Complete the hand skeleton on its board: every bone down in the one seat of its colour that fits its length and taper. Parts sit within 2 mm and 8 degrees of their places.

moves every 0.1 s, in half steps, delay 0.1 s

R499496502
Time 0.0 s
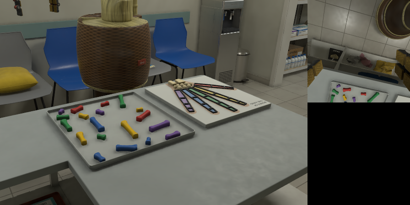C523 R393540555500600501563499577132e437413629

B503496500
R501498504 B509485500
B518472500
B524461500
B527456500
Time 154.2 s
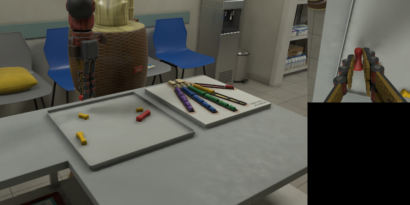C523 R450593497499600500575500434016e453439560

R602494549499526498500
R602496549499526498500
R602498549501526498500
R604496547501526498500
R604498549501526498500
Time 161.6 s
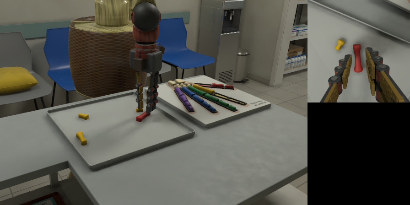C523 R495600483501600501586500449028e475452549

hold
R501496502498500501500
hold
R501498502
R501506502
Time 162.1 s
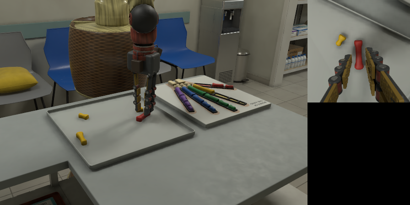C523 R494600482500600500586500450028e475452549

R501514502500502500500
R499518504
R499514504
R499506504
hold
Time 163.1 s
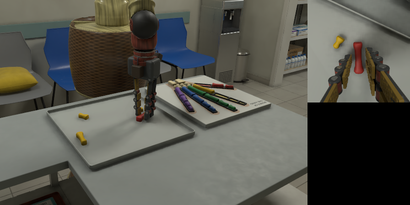C523 R494604482500600500586500449027e476455547

hold
hold
hold
hold
hold
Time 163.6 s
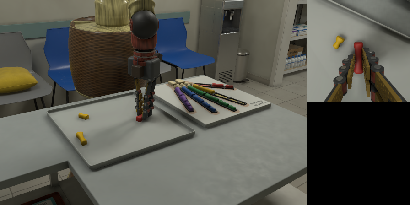C523 R494604482500600500586500449015e476455547

hold
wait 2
R499496504
R502496506
hold
hold
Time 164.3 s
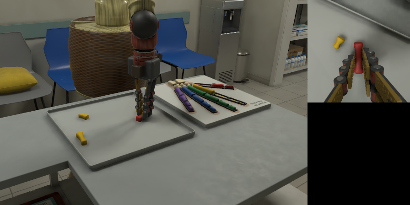C523 R495604482500600500586500449015e476455548

hold
R499478502
R499460504
R507448511500494500500
R516450523500484500500
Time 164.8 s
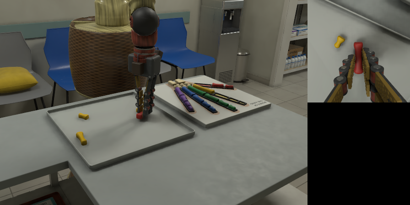C523 R495601483500600499586500449015e475452549

R532460541500470500500
R547470558500458500500
R561482573501446502500
R568488583502436501500
R569496589502434499500
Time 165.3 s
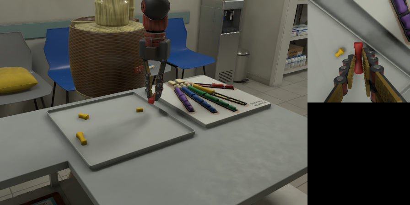C523 R506592496500600499599500483015e482443561

R569496587502434499500
R569496587502434499500
R569496587502434499500
R571496587499434498500
R571498587501434498500
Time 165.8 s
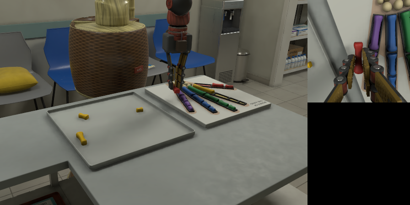C523 R523592516499600500593501537015e490439570

R571500589502434499500
R569504587502434499500
R568508585500434500500
R565512582502436499500
R558514571501444498500
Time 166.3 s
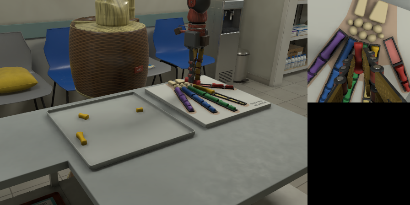C523 R544594541499600499550501587015e503438583

R547512558501456498500
R529508540501470498500
R516506523502482499500
R506502509502492499500
R501500502
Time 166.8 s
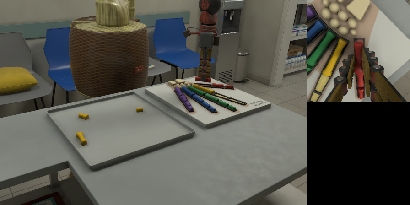C523 R553597552499600500521500598015e508440587

hold
hold
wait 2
R496496499
R495498497
hold
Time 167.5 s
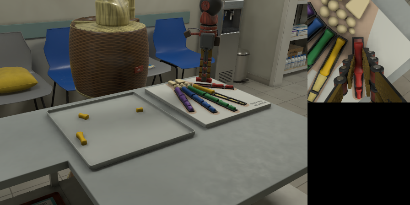C523 R553597552500600500521500598015e508440587

hold
hold
R496504501
R492514502
R494516502
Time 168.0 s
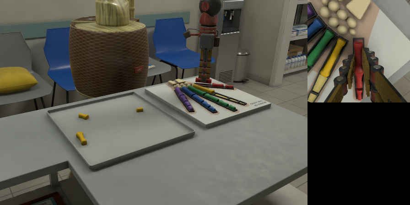C523 R553599552500600500521500598015e509441586

R496512501
R498508501
R498506501499500498510
R498500499500500500508
hold
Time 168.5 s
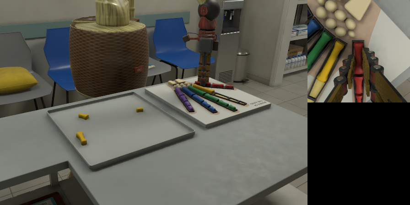C523 R553601552500600500521500598015e510443586

hold
R498498501
hold
hold
hold
R498484501
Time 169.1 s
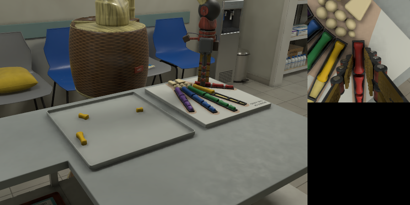C523 R553602552500600500521500598023e510443585

R496472499499502498503
R492462492499508498500
R482464486500518500500
R468470471500534500500
R453478457500550500500
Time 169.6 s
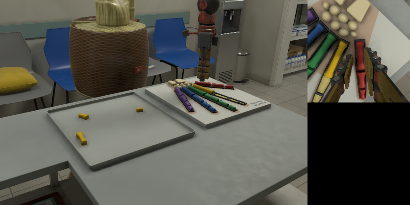C523 R550595550500600500530500595024e504438587

R442486445502564499500
R434492439502574499500
R431496436500578500500
R432496438498578501500
R432498438499576502500
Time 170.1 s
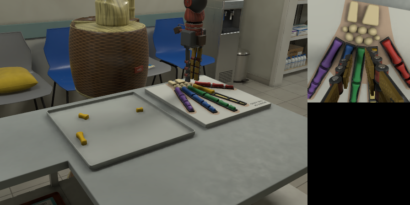C523 R536593537501600501576499565026e497437580

R432498438501576502500
R432498438500576500500
R432496438498578501500
R432496438498578501500
R434498439499576502500
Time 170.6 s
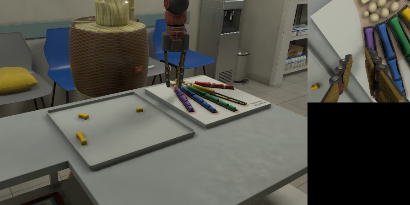C523 R517593519501600500600499492026e485438570

R434502439501576502500
R434506439498576501500
R435512441498576501500
R437516442498574501500
R445522450501564502500
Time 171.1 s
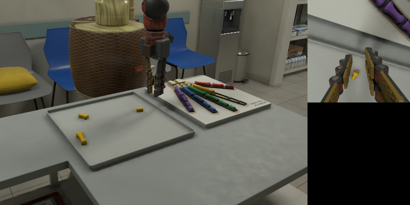C523 R499595502501600500571500430026e476443560

R456520460499550502500
R470514473498534501500
R482508486498522501500
R493502496498510501500
hold
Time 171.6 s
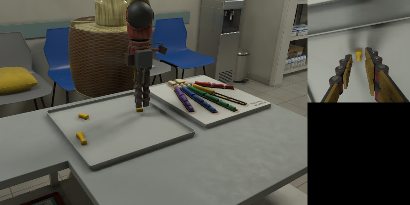C523 R490600494500600501541501409026e473447555

hold
hold
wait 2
R501496504
hold
hold
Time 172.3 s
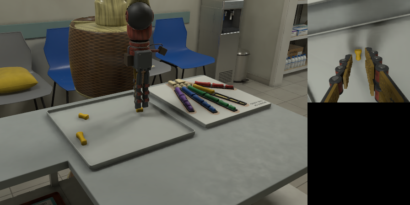C523 R491600494500600500541500409026e473447555

hold
R499508504500502500500
R499516504
R499520504500502500500
R501512502
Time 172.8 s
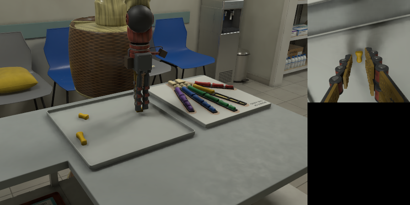C523 R491603494500600500540500408026e474449553

R501506504
hold
hold
R499496502500500500474
hold
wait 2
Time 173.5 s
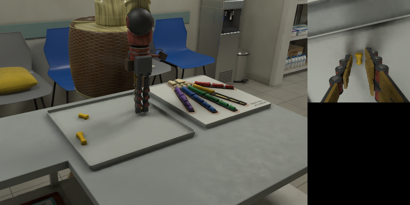C523 R491604495500600500540500408025e474450553

hold
hold
hold
hold
hold
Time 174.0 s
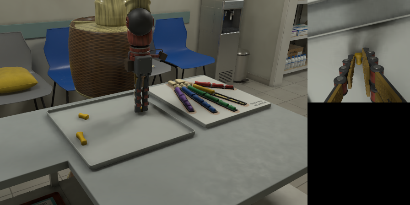C523 R491604495500600500540500408014e474450553

hold
hold
hold
R501478502
R501460502
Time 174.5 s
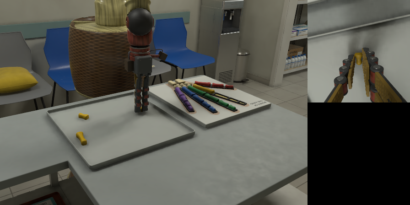C523 R491603495500600501540501408014e474449553

R511448503498494501500
R525452508500484500500
R551460511500470500500
R574472513500456500500
R593484516500444500500
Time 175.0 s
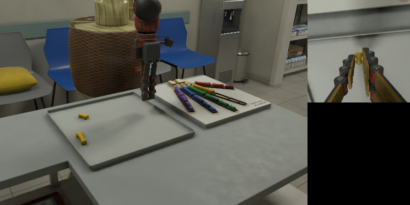C523 R498593496500600500554500416014e476444558

R604490518500436500500
R607494521500432500500
R609494521500432500500
R609494521501434498500
R608496523501434498500
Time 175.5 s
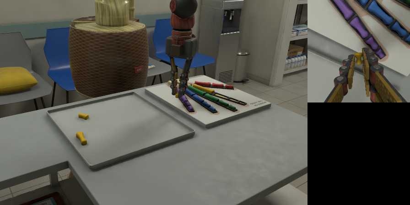C523 R526592500499600500592501460014e490445561

R607498521499432498500
R609498521499432498500
R609500521499434498500
R609502521499434498500
R607506519499434498500
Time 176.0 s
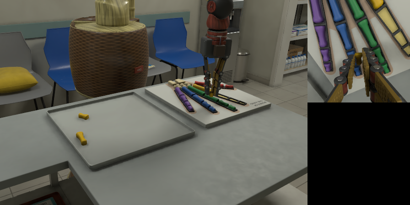C523 R558593505499600500596501527014e508453564

R602510518499436498500
R587512516499444498500
R570512514499456498500
R546508510499470498500
R526504505499482498500
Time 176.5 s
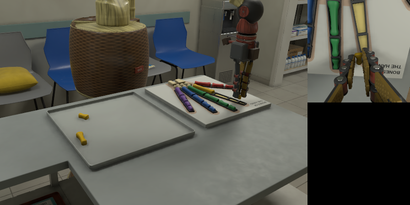C523 R579596508499600500576500565014e518461565

R511502501499492498500
hold
R498496501
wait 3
R496496499
R495496497
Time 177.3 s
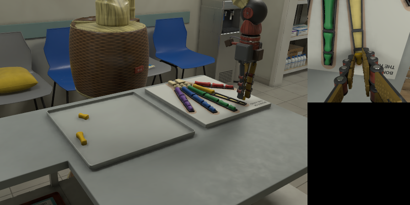C523 R581597508500600500572500569014e520463566

hold
hold
hold
R501506502
R503514503500498500500
R501518504
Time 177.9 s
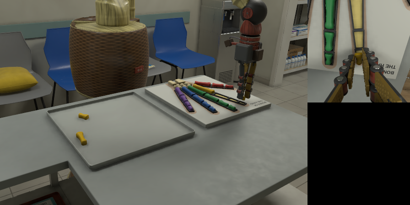C523 R581598508500600500572500569014e521465565

R499512502
R496508501
R498504501500500500510
R498502501500500500509
R498498501
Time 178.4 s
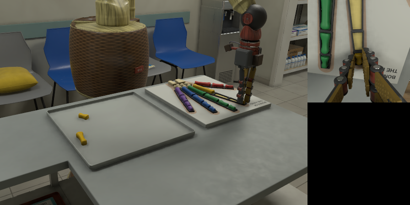C523 R582601508500600500571500570014e522466565

hold
hold
hold
hold
hold
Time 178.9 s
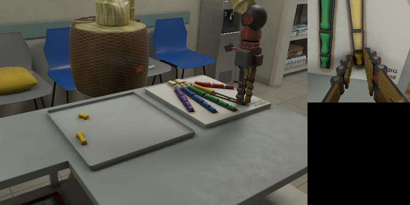C523 R582602508500600500571500570023e522466565

R499484502
R496470501500502500504
R487460497500508500500
R472464495500514500500
R447470489500528500500
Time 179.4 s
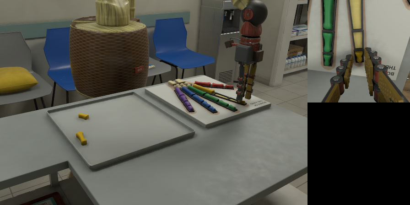C523 R580596508500600500574500567023e519461566

R426478485500542500500
R407486479500554500500
R394492477502562499500
R390494476502564499500
R390496476500564500500
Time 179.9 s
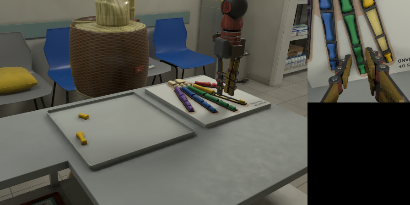C523 R558593503500600500596500528027e506453563

R390496478500564500500
R390498478501564502500
R390496478501564502500
R390498478501564502500
R390496478501564502500
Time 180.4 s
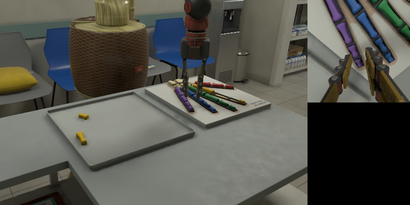C523 R532593498501600500597499476027e494448560

R390496478499562502500
R390496478499562502500
R391496479500564500500
R393496479500564500500
R391496479501564502500
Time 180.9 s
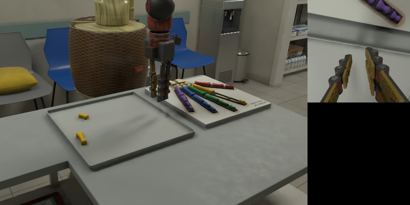C523 R500593491501600500563499422027e475445557

R390496478501564502500
R390496478499564502500
R393502479499564502500
R393506479501562502500
R393512479501562502500
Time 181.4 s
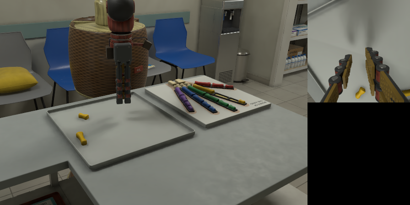C523 R472593485501600500508500400027e461446553

R397518478499560502500
R410522483498552501500
R428520486498542501500
R450514491499530502500
R469508494499518502500
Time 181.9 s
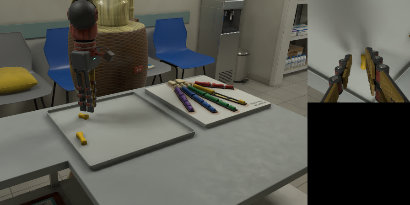C523 R450599481501600501465501406027e450450549

hold
hold
R501496502
R499496502500500500500
hold
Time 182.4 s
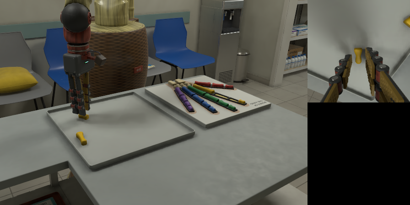C523 R446600480500600500457500410027e448451548

R499498502
R501506502500502500500
R501516502
R501518502
R501514502
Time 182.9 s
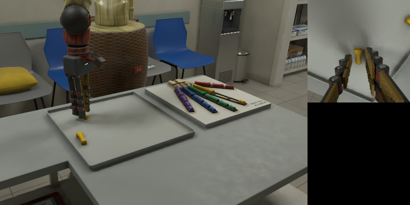C523 R446603480500600501456501410027e448453546

hold
R499500504
R499496504498502501473
hold
hold
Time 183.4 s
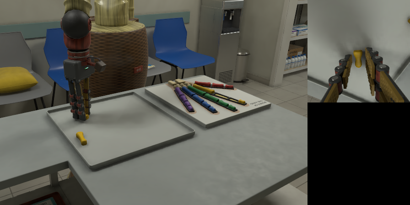C523 R446605480500600500456500410027e448454546

hold
hold
hold
hold
hold
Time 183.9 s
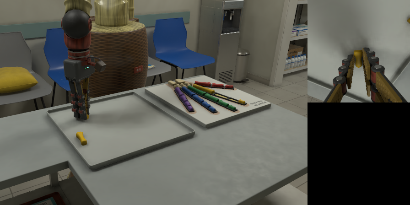C523 R446605480500600500456500410016e448454546

hold
hold
hold
hold
R501496504
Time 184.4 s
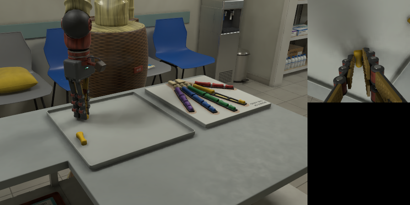C523 R446605480500600500456500410016e448454546

hold
R501496504
hold
hold
R501478502
R501460504500498500500
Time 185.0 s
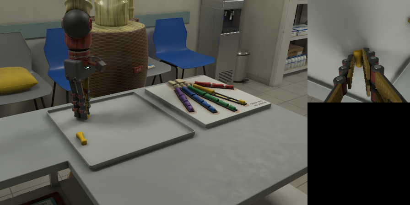C523 R446604480500600500456500410015e449453546

R510448506500492500500
R523450510500484500500
R547460514500472500500
R569472519500458500500
R588484526502446499500
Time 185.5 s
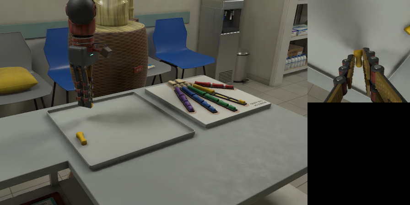C523 R453594482500600500470499405015e454446552

R599488529502440499500
R604494532500436500500
R604496532500436500500
R602496533499436498500
R602496533501436498500
